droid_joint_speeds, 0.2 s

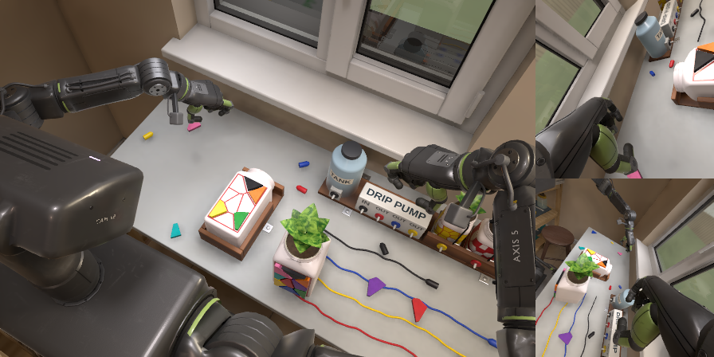R joints 133 74 -121 96 -49 76 128, 423 -338 365, 0 1 -100, 33 94 1, 17, tips 17 24 107, 17 70 108, 6 44 74, -10 40 66, -21 39 59. L joints 64 48 -71 97 64 -54 3, 546 179 154, 9 9 -99, -72 69 0, 27, tips 16 -18 107, 16 -76 108, 6 -43 74, -10 -40 66, -22 -39 59. Torso joints 448. Base. Camera -13 -288 1032, 45 24 -86, 46 -89 0

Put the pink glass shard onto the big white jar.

[0.00, 0.00, 0.00, 0.00, 0.00, 0.01, 0.00, 0.81, 0.000, 0.000, 0.000, 0.000, 0.000, 0.000, 0.000, 0.000, 0.000, 0.000, 0.000, 0.000, 0.000, 0.000, 0.000, -0.06, 0.05, -0.02, -0.84, 0.77, 0.41, -1.53, 0.72, 0.000, 0.000, 0.000, 0.000, 0.000, 0.000, 0.000, 0.000, 0.000, 0.000, 0.000, 0.000, 0.000, 0.000, 0.000, -0.002, 0.000, 0.000, 0.00]
